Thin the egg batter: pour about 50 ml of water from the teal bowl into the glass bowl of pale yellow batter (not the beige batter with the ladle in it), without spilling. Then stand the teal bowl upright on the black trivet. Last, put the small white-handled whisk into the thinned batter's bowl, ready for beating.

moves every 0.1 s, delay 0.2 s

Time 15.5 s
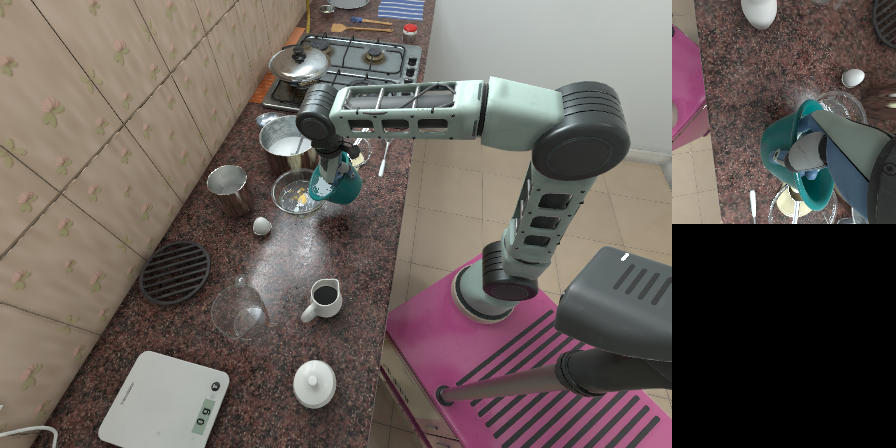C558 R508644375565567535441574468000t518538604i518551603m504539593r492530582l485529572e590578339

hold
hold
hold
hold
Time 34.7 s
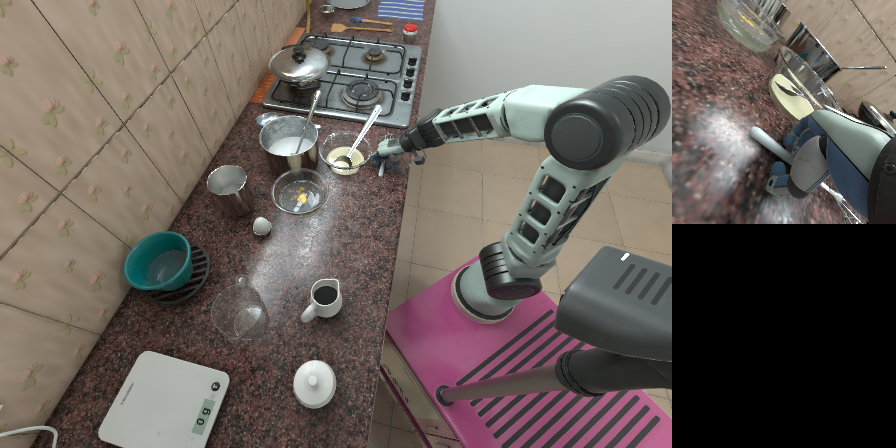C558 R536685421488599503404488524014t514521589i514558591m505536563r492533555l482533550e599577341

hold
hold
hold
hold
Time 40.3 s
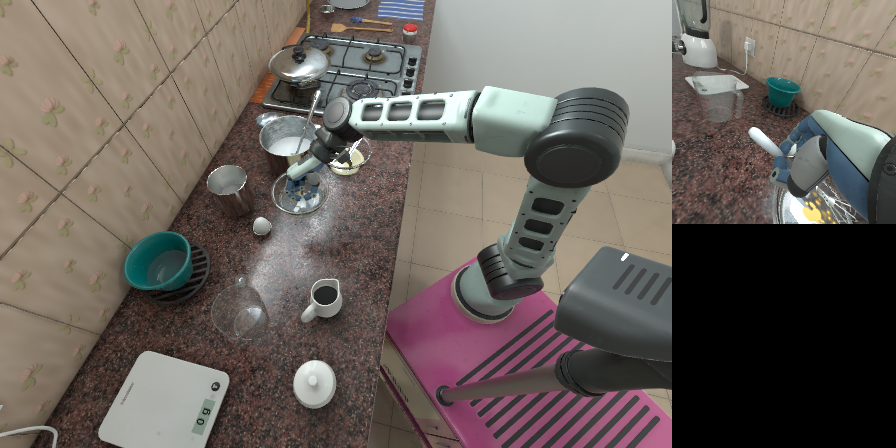C558 R477649360497589454401490487001t515528591i516545592m505538553r492535548l482535543e588578335

Rt501506497i501496498r499501499
hold
hold
R501507501
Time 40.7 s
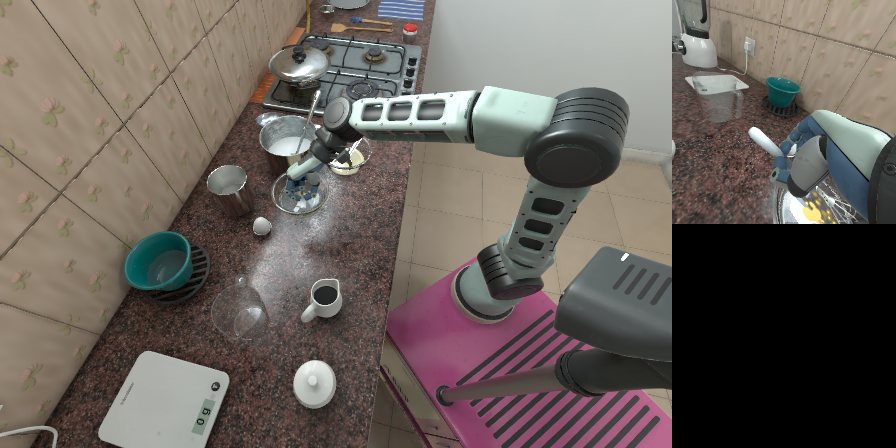C558 R477649360497589454401490487001t515528590i516546592m505538553r492536547l482535543e588578335

R501516503
R500524504
R499526504
R500523504
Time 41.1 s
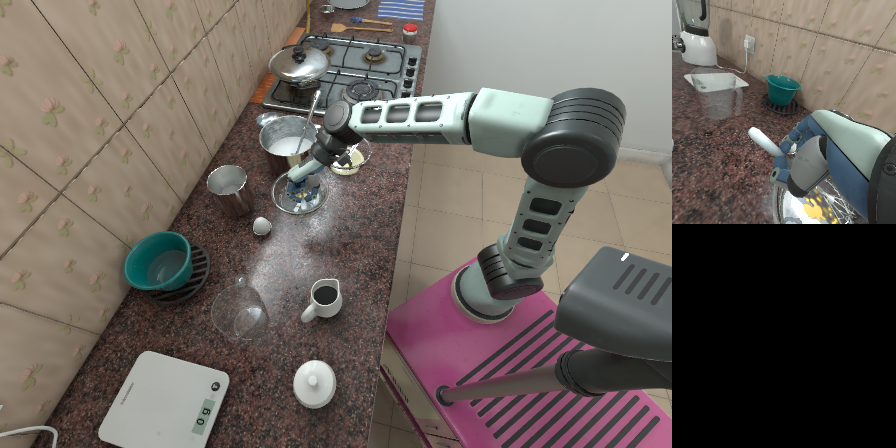C558 R477652360497589454401490487001t515528590i516546592m505538553r491536547l482535543e587579335

R500517502501499500500
R500511501
R500508501500500500500
hold
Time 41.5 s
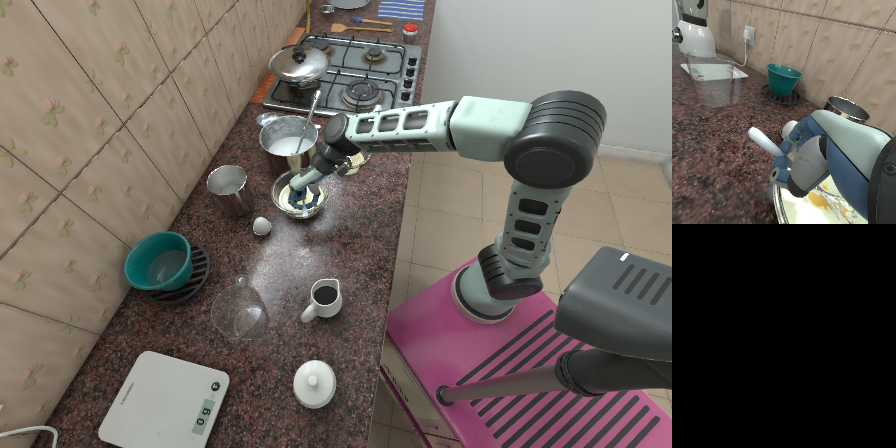C558 R477662362497589455401490487001t515528590i516546592m505538553r491536547l482535543e581580336

R501501499
R501499499
hold
hold
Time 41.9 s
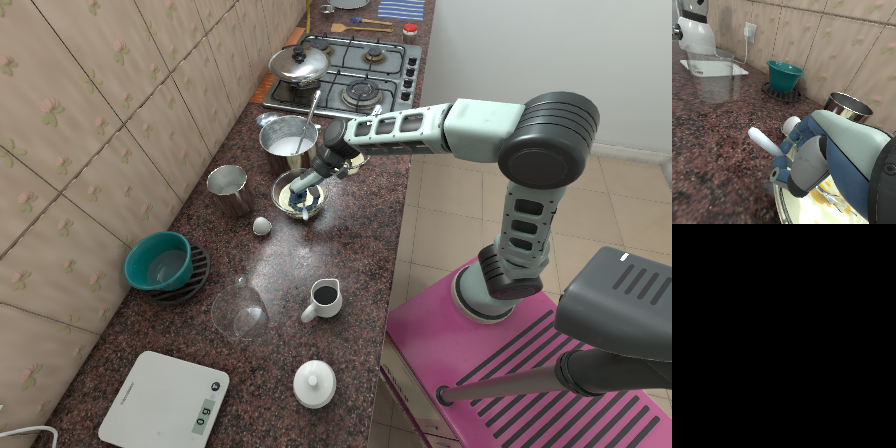C558 R477665362497589454401490487001t515528590i516546592m505538553r491536547l482535543e580581336

hold
hold
hold
hold
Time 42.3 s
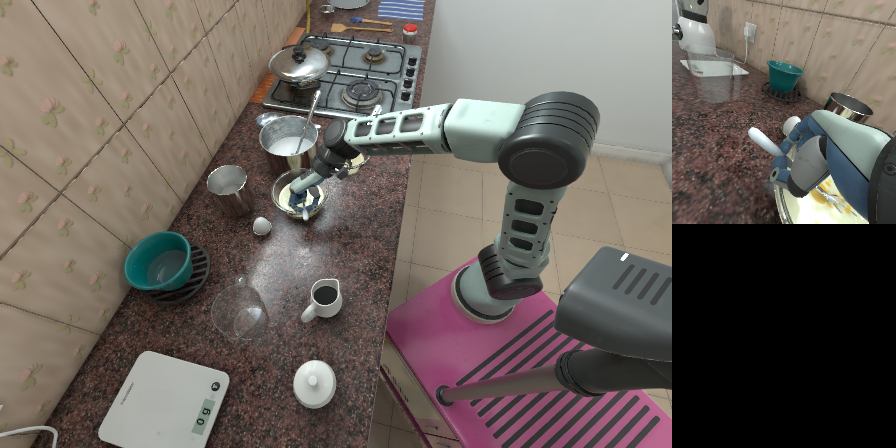C558 R477665362497589454401490487001t515528590i516546592m505538553r491536547l482535543e580581336

Rt500504498i500497498
Rt500501500i500499500
Rt500499500i500501500
Rt500497500i500503500
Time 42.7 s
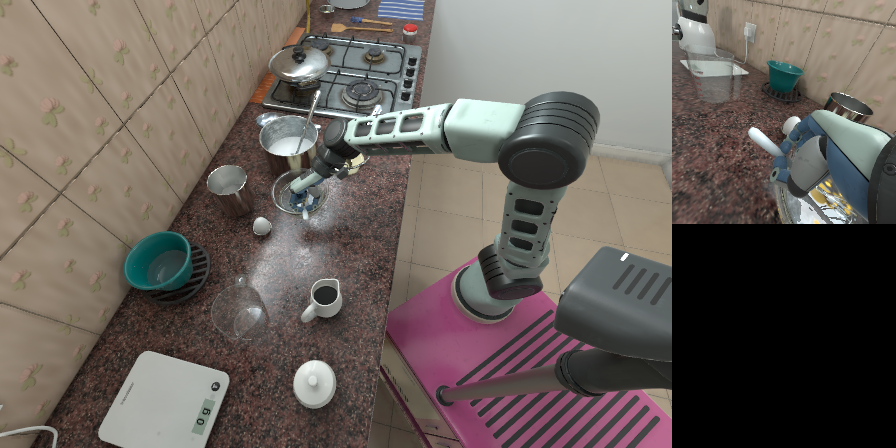C558 R477665363497589454401490487001t515528590i516546592m505538553r491536547l482535543e580581336

Rt500496500i500504500
Rt500493500i499509500m500500502r500500501l500500501
Rt500493500i499510500m500500505r500498503l500498502
Rt500496500m500499506r501497504l501497503
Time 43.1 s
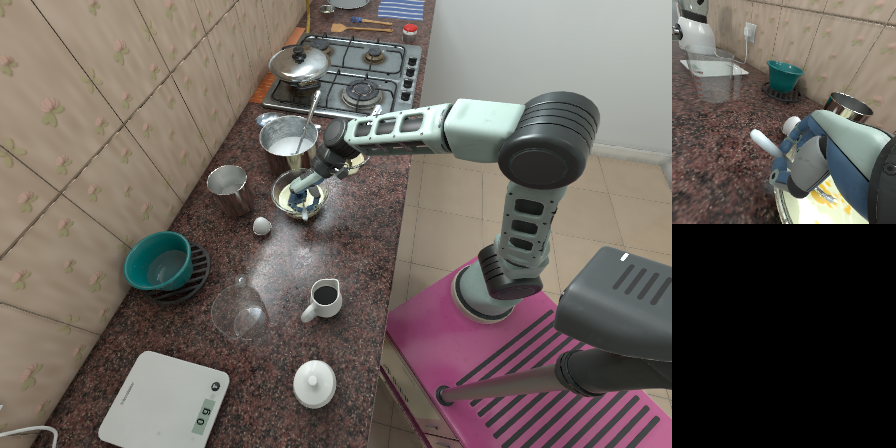C558 R477665363497589454401490487006t514525590i516549592m505538553r491536547l482535543e580581336

Rm500499506r500500504l501499504
Rr500500503
Rm500500503l500500502
Rr500500502
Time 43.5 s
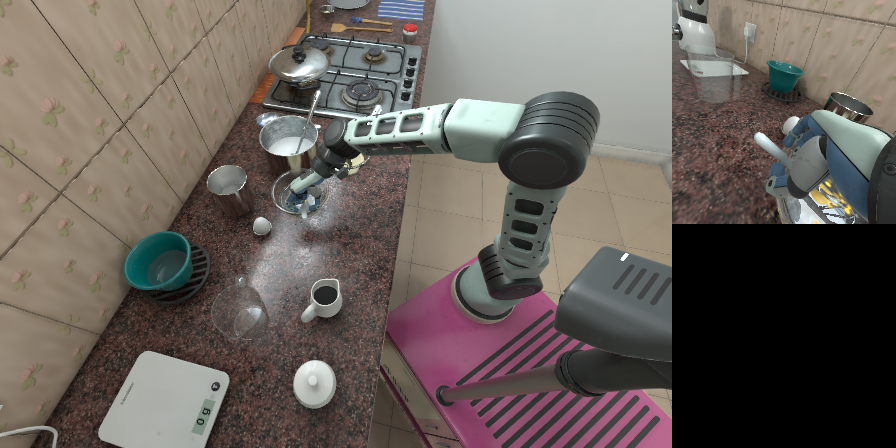C558 R477665363497589454401490487015t514520590i515558592m505536560r492534552l482533547e580581336

Rl500500501
Rr500500502l500500501
Rl501500501
R501496501
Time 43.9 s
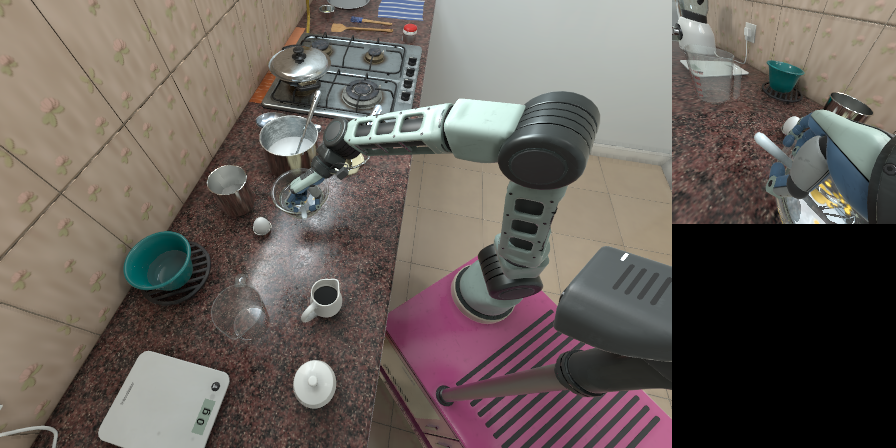C558 R477665363497589454401490487015t514520590i515558592m505537562r491534554l482533549e580581336

R501489505l500500501
R502480507l500500501
R507471505
R515466499
